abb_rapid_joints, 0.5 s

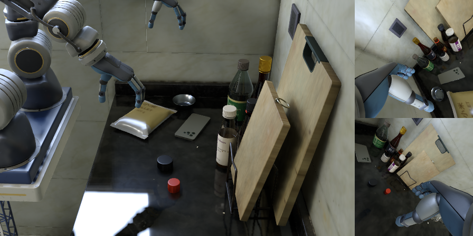R joints 5 -20 1 145 8 20 -12, 497 -135 302, -2 -1 -100, 100 2 -2, 69, tips 13 -2 104, 18 79 105, 3 81 105, -11 81 102. L joints 13 -3 -15 124 32 30 -51, 581 270 331, -1 -1 -100, -100 -2 1, 80, tips 13 8 104, 18 -84 105, 3 -86 105, -10 -86 102. Torso joints 572. Camera 654 -1010 807, -2 84 -54, 100 3 1
T_ROB_R: MoveAbsJ [4.8,-20.2,0.9,144.6,7.8,20.0,-11.8], vmax, fine, tool0;
T_ROB_R: g_MoveTo 69.1;
T_ROB_R: Set_thumb [12.7,-1.7,104.5];
T_ROB_R: Set_index [17.7,79.2,105.5];
T_ROB_R: Set_middle [3.3,80.8,105.4];
T_ROB_R: Set_ring [-10.5,80.7,102.4];
T_ROB_L: MoveAbsJ [12.8,-2.7,-14.9,123.7,32.2,29.8,-50.6], vmax, fine, tool0;
T_ROB_L: g_MoveTo 80.0;
T_ROB_L: Set_thumb [12.7,7.5,104.0];
T_ROB_L: Set_index [17.7,-84.3,105.2];
T_ROB_L: Set_middle [3.4,-85.8,105.2];
T_ROB_L: Set_ring [-10.5,-86.0,102.2];
Set_torso [571.5];

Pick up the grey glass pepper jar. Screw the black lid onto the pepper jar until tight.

T_ROB_R: MoveAbsJ [3.5,-3.6,5.7,124.3,0.2,32.2,-14.8], vmax, fine, tool0;
T_ROB_R: g_MoveTo 52.3;
T_ROB_R: Set_thumb [12.6,14.2,104.8];
T_ROB_R: Set_index [17.6,72.2,105.7];
T_ROB_R: Set_middle [3.4,73.1,105.4];
T_ROB_R: Set_ring [-10.5,76.9,102.4];
T_ROB_L: MoveAbsJ [12.7,10.6,-9.8,122.0,46.7,24.2,-46.5], vmax, fine, tool0;
T_ROB_L: g_MoveTo 62.4;
T_ROB_L: Set_thumb [12.7,-8.7,106.1];
T_ROB_L: Set_index [17.7,-74.8,106.5];
T_ROB_L: Set_middle [3.4,-79.9,105.2];
T_ROB_L: Set_ring [-10.5,-82.0,102.2];
